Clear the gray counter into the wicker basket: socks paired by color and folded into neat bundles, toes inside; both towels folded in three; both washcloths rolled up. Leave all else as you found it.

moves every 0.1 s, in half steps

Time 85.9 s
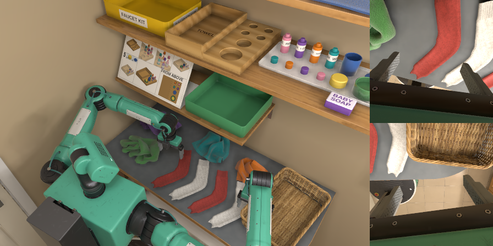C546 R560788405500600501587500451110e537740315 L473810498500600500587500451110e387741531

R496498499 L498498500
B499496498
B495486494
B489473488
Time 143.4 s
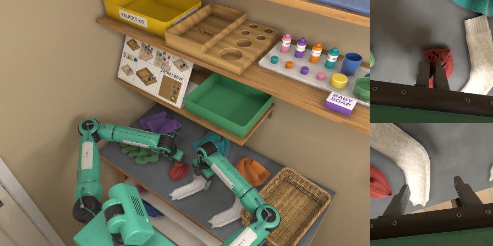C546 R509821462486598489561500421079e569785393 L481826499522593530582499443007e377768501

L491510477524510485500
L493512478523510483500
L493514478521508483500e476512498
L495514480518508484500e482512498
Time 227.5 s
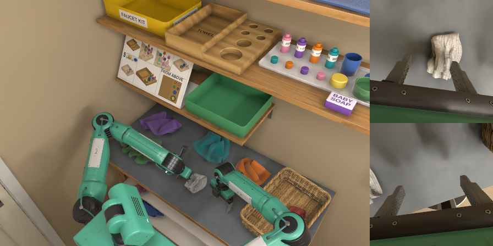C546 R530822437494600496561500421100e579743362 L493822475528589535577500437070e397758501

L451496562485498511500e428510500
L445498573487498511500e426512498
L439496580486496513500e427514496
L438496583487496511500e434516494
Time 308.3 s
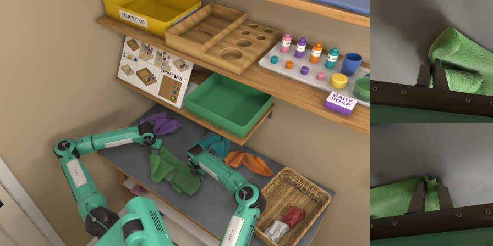C546 R508839483507599509573501431021e554762402 L449827515508598519592500461006e356773475

R503502495498500500490
R503502495499500498490
R503504497499500498494
R503502497498500500494
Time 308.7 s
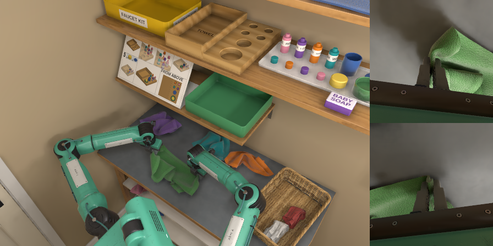C546 R508839483507599508573501431007e554762402 L449827514509598519592500461006e356773475

R503502495
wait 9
R503504495
hold
R503502495
hold
hold
hold
hold
hold
hold
hold
hold
R503504495
hold
R503502495
hold
hold
hold
hold
hold
hold
hold
R503504495
hold
R503502495
hold
hold
hold
hold
hold
R503504495
hold
R503502495
hold
hold
hold
R506490500503502497500
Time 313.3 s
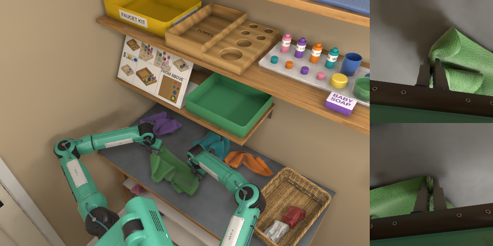C546 R508839483506599508573501431007e554762402 L449827515508598519592500461006e356773475

R512480501503502495500
R517472506504502493500
R520466511506504491500
R521466514509504490500
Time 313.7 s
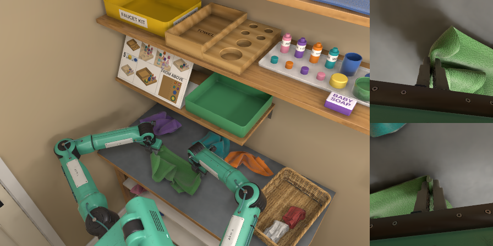C546 R511834484511599511571500430007e554759401 L449827514508598519592500461006e356773475

R525470515509504490500
R531476516509504490500
R534480519509502490500
R535482523508502492500
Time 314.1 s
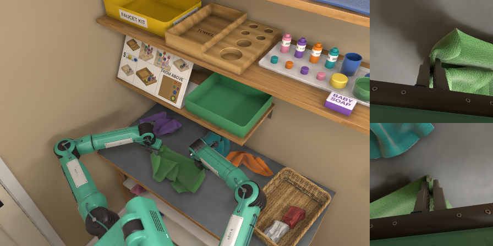C546 R517829489518597517569499428007e553755400 L449827514509598519592500461007e356773475

R539482524508502492500
R539486524508502492500
R541488525509504490500
R543492525509504490500
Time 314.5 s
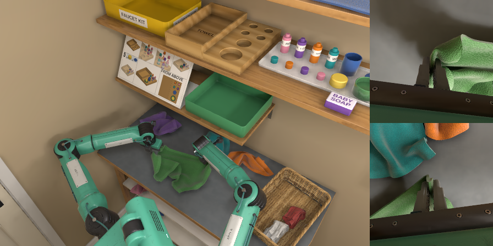C546 R525825495525594523568500427008e552755401 L450827514509598519592499461008e356773475

R545494526507502489500
R545496526507502489500
R545496526507502489500
R545498526507502489500
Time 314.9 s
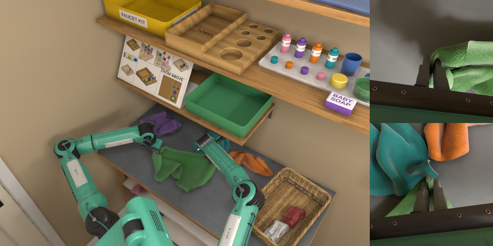C546 R532825501529592527568500427008e551756402 L450827514510598519592498461008e356773475

R549498525507502489500
R550496523507502489500
R552496523507504489500
R551496519505506489495
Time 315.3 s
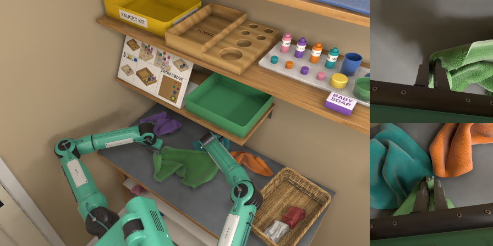C546 R539824508533589533569501427008e550759403 L451827514511598519592498461007e356773475

R542498513504504491500
R532496506
hold
hold
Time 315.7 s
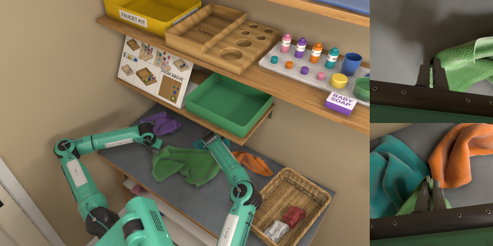C546 R542824511535587534569501427006e549760403 L450827514510598519592498461006e356773475

hold
hold
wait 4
L500498498500500500500
hold
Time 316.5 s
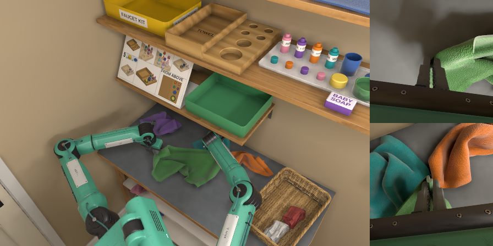C546 R543824511536587534568500427006e549760404 L451827514512597519592497461006e356773475

hold
L493498496501498504490
R511498497 L493498496501500504534
hold
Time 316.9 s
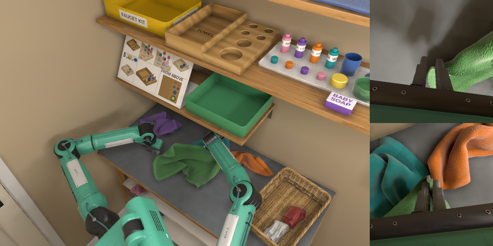C546 R544824511537587534568500426006e549760403 L450827514511597520592498461026e356773475

L496498499500500502500
L500498498
hold
hold
hold
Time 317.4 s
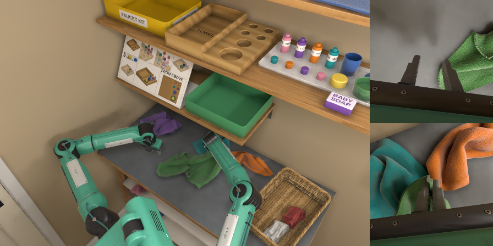C546 R544824511537587533567499426006e549760404 L450827514510598519592498461040e356773475

hold
hold
L501470488499498504510
L504444474499500504514
L514454460499504504500
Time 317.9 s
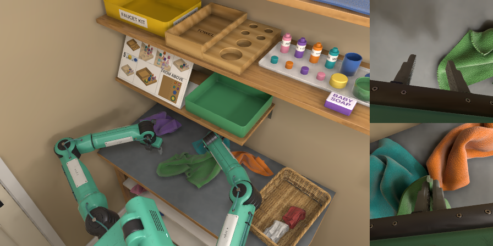C546 R544824511537587533568499426006e549760404 L451821512509598519592499461054e357772475

L524480446499506504503
L533494434497506503500
L541496419497506503503e531482516
R501498496 L545498412497506503500e539478518
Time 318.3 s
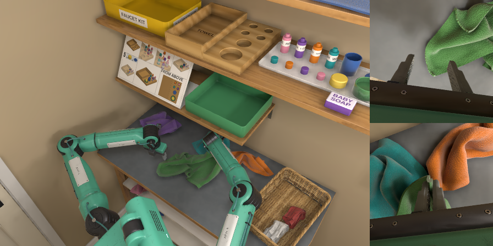C546 R544824511537587533568499426006e549760404 L458819498507598517590501457060e361769477

L542498414497506503500e543480519
L526498445
L509498480
hold
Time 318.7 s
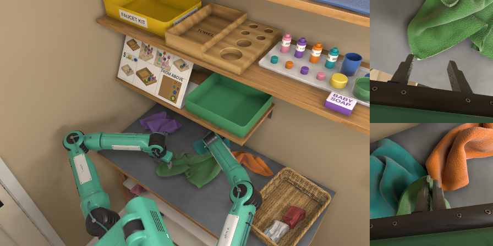C546 R544824510537587534568500426006e549760404 L464819487506599516589502455060e367766480

hold
hold
R502498492501502502500 L503498495498494500500
R502500490503504505500 L506498491498488500500
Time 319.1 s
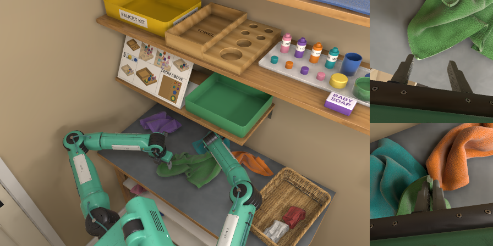C546 R544824510537587534567500426006e550760403 L464819487506599515590501456060e368766480

R505500489502504507500 L509498490498484500500
R505502487504504509500 L511498488496480499500
R506502483503506511500 L513500489496476499500
R507502481503508513500 L514500487496474499500
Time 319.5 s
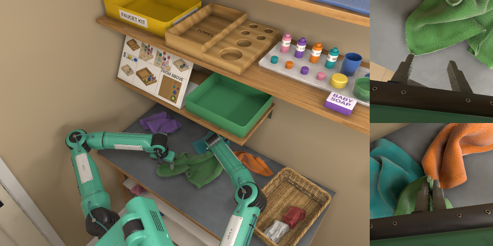C546 R545825508532588534564506424006e554759401 L466819485504599513595500470060e371765481

R507502481505508514500 L514500485494470499500
R507502479505508514500 L515498483494468499500
R507502479504508516500 L516500484494468500500e525490508
R508502477506508516500 L516500484494468500500e527486507
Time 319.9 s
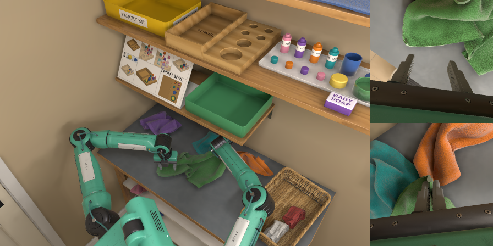C546 R547826504525590535558515420006e561759397 L469820482502600510600499494060e375763483

R508504477507508514500 L516500484496466499500
R508502477505508514500 L515500483496466499500
R508502477504508516500 L514500485494468499500
R507500479504508516500 L516500485494468499500
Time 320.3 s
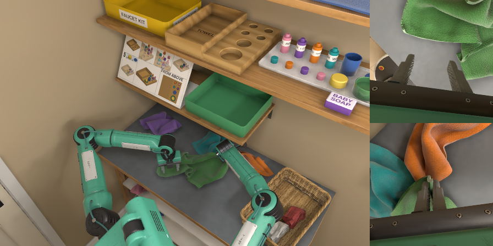C546 R548827500518591538552523418006e568759392 L472820479500600507599499516060e380762484

R508502477504508516500 L516500485494468499500
R506502475505508514500 L514500485494468499500
R506500475507508514500 L514502485494468499500
R506498477504508516500 L514502485496468499500
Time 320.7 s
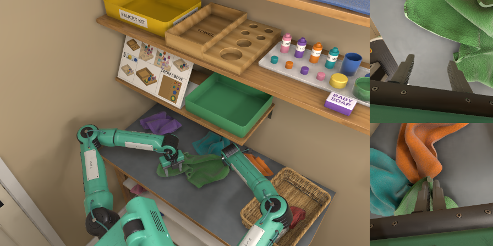C546 R550828496511591540544532416006e575760386 L476821477500600502591499540060e383762485

R508500475500508515500 L516500487496468499500
R509502473497510512500 L516500487497468497500e514492501
R509502473495510511500 L516500487497468495500
R509500473493510511500 L515500489497468495500
